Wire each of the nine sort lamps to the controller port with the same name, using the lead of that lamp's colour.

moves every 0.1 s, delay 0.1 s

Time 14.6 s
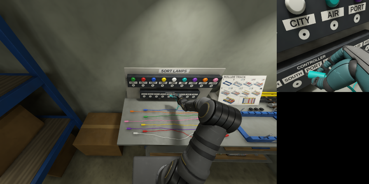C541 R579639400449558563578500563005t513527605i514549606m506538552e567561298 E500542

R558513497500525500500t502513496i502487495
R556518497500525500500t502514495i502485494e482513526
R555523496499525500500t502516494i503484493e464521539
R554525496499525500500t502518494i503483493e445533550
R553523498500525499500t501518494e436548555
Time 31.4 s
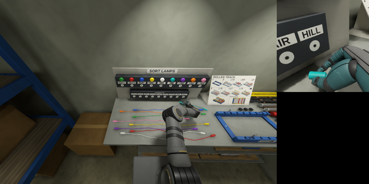C541 R609668407456559568584499554004t513528604i513550605m506538553e549606328 E500542

R486483487500522501500t501512496i502488496
R485485487500523501500t501513496i502486495
R485486488500524501500t501512496i502488496e454483490
R485487488500524500500t501510497i502490497e451493489
R485487490500523500500t501512496i502488496e448505488
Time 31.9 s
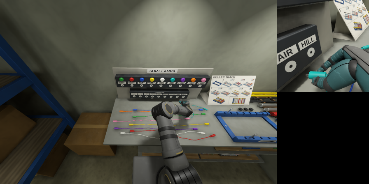C541 R604661403478559578596500527004t513528604i513550605m506538553e533595326 E500542

R486489495500521500500t501514496i502486495e456509489
R489492503500518500500t502515495i503484494e467511491
R492497513500513500500t502517494i503483493e483511496
R495502521501509500500t501512496i502488495e495514501
R498504524t501507498i500492498e503514504
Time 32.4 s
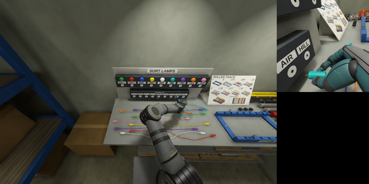C541 R600657403498559581600500502004t513528604i514550605m506538553e518597322 E500542

R500505523e507513505
R500504516500501499500
Ri501491497
hold
hold
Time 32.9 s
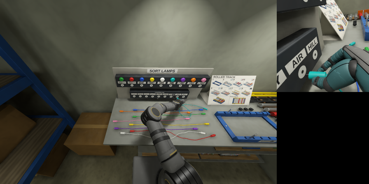C541 R600659410501558581600500499004t513527604i513550606m506538552e519602324 E500542

hold
hold
hold
hold
hold
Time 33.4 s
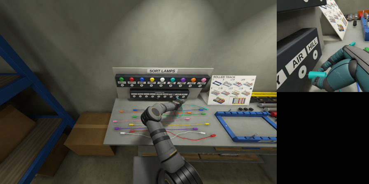C541 R600659410501558581600500499004t514527604i513550606m506538553e519602324 E500542

hold
hold
hold
hold
R501500502500507501500
R501500504501512501500
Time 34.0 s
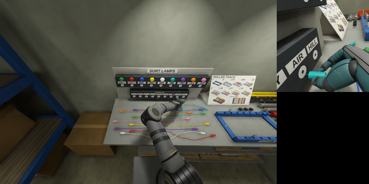C541 R600659410502558581600500498004t514527604i513550606m506538552e519602324 E500542

R501499506501512500500
R500499507501508500500
R500499507
R500500506
R500500505500501500500
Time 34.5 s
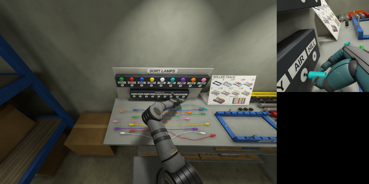C541 R600659412511558581599500487004t514527604i513550606m506538553e521601324 E500542

R499499504500502500500
Rt501509497
Rt502511496i502490496
Rt502512496i502488495
Rt502514496i502486495
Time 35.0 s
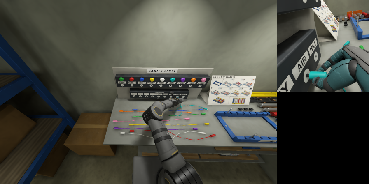C541 R600659413513558581599500485004t513528604i513550606m506538553e521601325 E500542

Rt503515495i503484494
Rt503517494i503483493
R500501502501500500500t504525489i505474488m500500501
R500502502503501500500t505533482i507467480
R498502504504502500500t506533482
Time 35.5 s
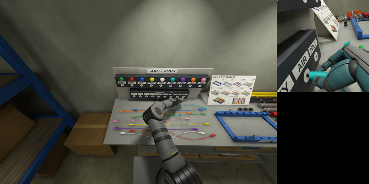C541 R600659413513557581599500484003t513529604i513550605m506538553e521601325 E500542

R496502508503505500500t506533482i507467480
R494501512502507500500m500500499
R492500517501509500500e513499504
R492499517501508500500e515496504
R494499514
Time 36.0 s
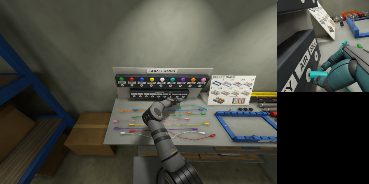C541 R599659415519555581597500477001t511530603i513550605m506538553e521603325 E500542

Rt508530483i508465478
hold
R497501509500498500500
hold
hold
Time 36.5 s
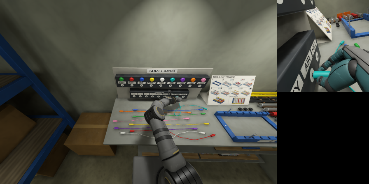C541 R599659417524554581596500472000t507533602i513552606m506538552e524602326 E500542

hold
R496501509t510529483i508462476
R496501510
R496501511
R496501511e508498502
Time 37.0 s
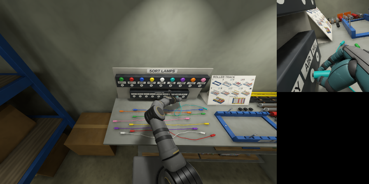C541 R599658417524554580596500472000t506534601i513553606m506538552e524602326 E500542

Re507497501
R494501510
hold
Rt514526486i508461476
Rt513526485
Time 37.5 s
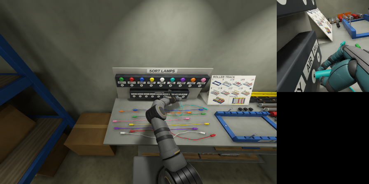C541 R599658417524554580596500472000t504536600i514553606m506538552e525600326 E500542

R495502509
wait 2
R497502507500495501500
R499503505499493501500
R501503503498491501500
R503503501497490501500e501495499
R503503500497491501500
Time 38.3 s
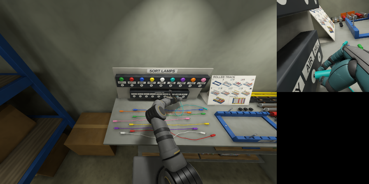C541 R600658417518556581598500478000t504536600i513553606m506538552e525600326 E500542

R503503500498493501500
hold
hold
Rt512529484i507464477
hold
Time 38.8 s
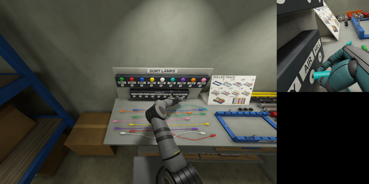C541 R600658416513557581599500484000t504533601i514551606m506538552e525599326 E500542

Rt513531482
hold
R500500501500500500500
hold
hold
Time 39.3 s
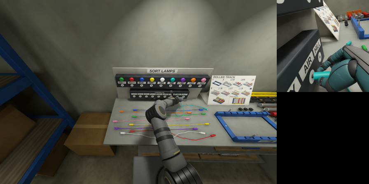C541 R600658416513557581599500483000t504533601i514550606m506538552e525599325 E500542

hold
R501500500500500500500
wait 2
Ri506466479
Rt510524489i504474487
Rt503507498i501492498
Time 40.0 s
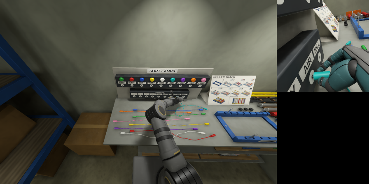C541 R600658416514557581599501483000t504533601i514550606m506538552e525599325 E500542

Rt500499500i500501500
Rt500499500i500501500
Rt501499500i500502500
Rt501499500i500502500
Rt503494500i500506499m500499502
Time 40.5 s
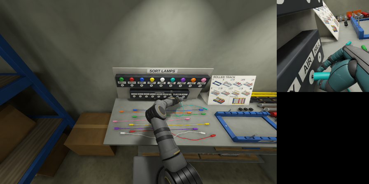C541 R600658416514557581599500483003t503530602i514553606m506538552e525599325 E500542

Rt507489502i499507500m500499505
Rt510488502i499505500m500498506
Rt506494502m500499506
Rm499500505
hold
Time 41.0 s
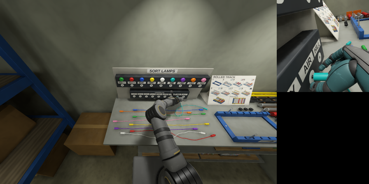C541 R600659416514557581599500483017t512518604i513559606m506536559e525599325 E500542

Rm500501502
Rt501501500
Rm500500501
Ri499500500
R500500500
R500501498499498500500
R499502494499494500500
R500503488498491500500
R501502484498490500500
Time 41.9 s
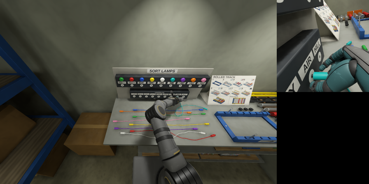C541 R600659415511557581599500487017t513519604i513560606m505536562e523601325 E500542

R501501482498490500500
R501500484498491500500
R501499488499493500500
hold
hold
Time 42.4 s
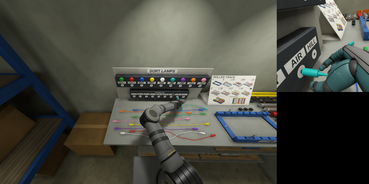C541 R600660409501560580600500498016t513519604i513560606m505536562e517606323 E500542

R500500499500499500500
R500500499
hold
hold
R501498499501501500500t500503500i500495500
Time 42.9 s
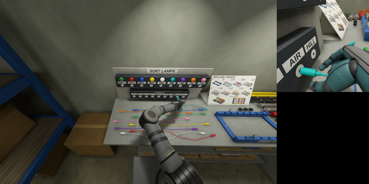C541 R600660408500560580600500500016t513519604i513560606m505536562e516608323 E500542

R502497498501502500500t500505500i500493500
Ri500493499
R501498499t500504500i501493499
Rt500504500i501494500
Rt500504500
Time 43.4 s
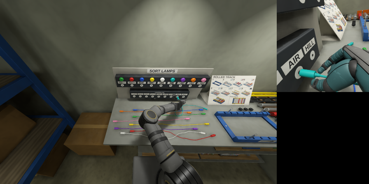C541 R600659408501559581600500498007t513524604i513551605m505536562e516607323 E500542

Rt500504500i501495500
Rt500504500i501494500
Rt500504500i501494499
Rt500505500
Rt500503500i500498500
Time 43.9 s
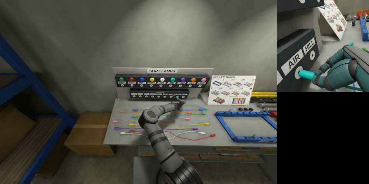C541 R600659408501559581600500498000t513530605i514544606m505536562e516607323 E500542

Rt500505498i500495498m500500499
Rt501506498i501493498m500500497
Rt500506498i501492498
Rm500500497
Rm500500497
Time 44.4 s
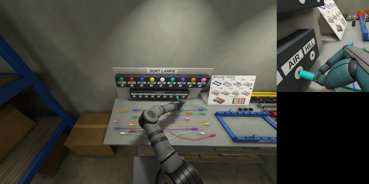C541 R600659408501559581600500498000t513533604i514541605m505536559e516607323 E500542

hold
Ri501494498m500500498
Rm500501498
hold
R501499501t500507498i501493497
R500499503
R500498504
R499498505t501507498
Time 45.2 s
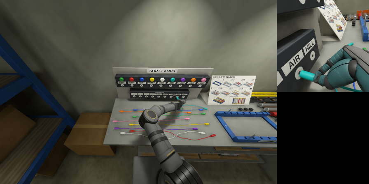C541 R600658408501559581600500498000t512533604i514541605m505537556e516607323 E500542

R499499505
R499499505
R499500505m500499501
hold
Rm500500502
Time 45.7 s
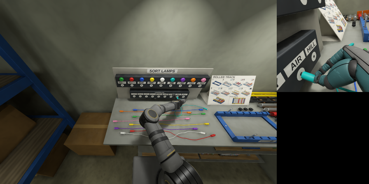C541 R600658409502559581600500498000t511533604i514541605m505537556e516606324 E500542

hold
Rm500500501
hold
hold
hold
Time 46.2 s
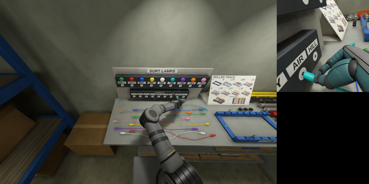C541 R600658410501559581600500498000t512533604i514541605m505537558e517606323 E500542

Rt501502499i500499499m500500501
R500500501t501493500i499510501m500500503
Rt500487501i498517501m500500504
Rt500487500i499518500m500500504
Ri499512500m500500502
